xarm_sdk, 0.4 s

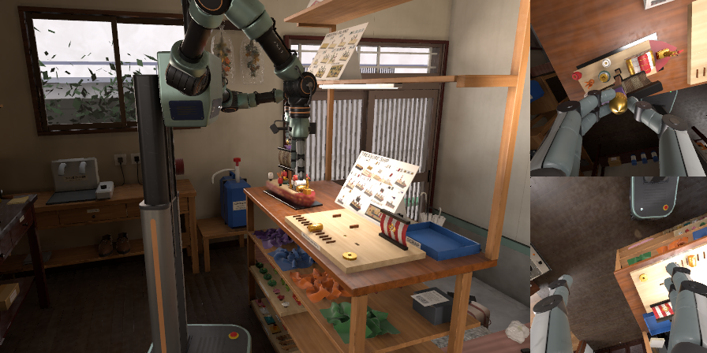R 411 -361 363, 0 0 -100, 0 100 0, 126, tips 0 -75 146, 12 74 147, -12 74 147. L 427 530 319, 0 0 -100, 4 -100 0, 16, tips 0 19 145, 12 -12 146, -12 -16 147. Base. Camera 335 -1398 593, -2 97 -24, 100 2 -1
right.set_servo_cartesian([410.9, -360.7, 362.6, 180.0, -0.1, -180.0])
right.set_gripper_position(850)
right.move_thumb(0.0, -74.9, 145.6)
right.move_index(11.5, 73.6, 146.7)
right.move_middle(-11.5, 73.6, 146.7)
left.set_servo_cartesian([427.1, 530.3, 318.5, 180.0, 0.2, 2.5])
left.set_gripper_position(107)
left.move_thumb(0.0, 18.9, 144.8)
left.move_index(11.5, -12.3, 145.9)
left.move_middle(-11.5, -15.7, 146.7)
base.move(0.0, 0.0, 0.0)

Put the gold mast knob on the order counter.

right.set_servo_cartesian([410.9, -360.6, 362.7, 180.0, -0.2, -180.0])
left.set_servo_cartesian([428.4, 531.1, 318.5, 180.2, 0.1, 54.6])
left.set_gripper_position(9)
left.move_thumb(0.0, 7.8, 140.7)
left.move_index(11.5, -4.9, 143.1)
left.move_middle(-11.5, -5.6, 143.3)
base.move(0.0, 0.2, 0.0)
